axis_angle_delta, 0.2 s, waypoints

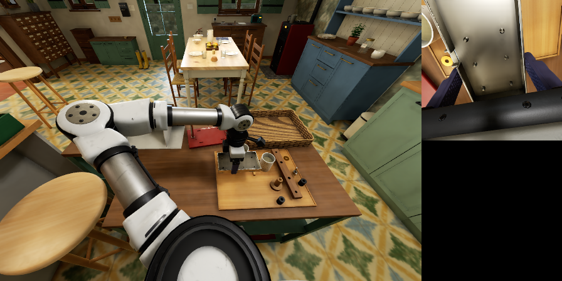R 583 -107 124, 0 0 -100, -100 0 0, 90. Base. Camera 250 -3 608, 68 -3 -73, -4 -100 0

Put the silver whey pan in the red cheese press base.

position: 5.4 3.1 1.3; rotation: 0.00 0.00 1.00 3.0; gripper: 8.0
base: 0.0 0.0 0.0
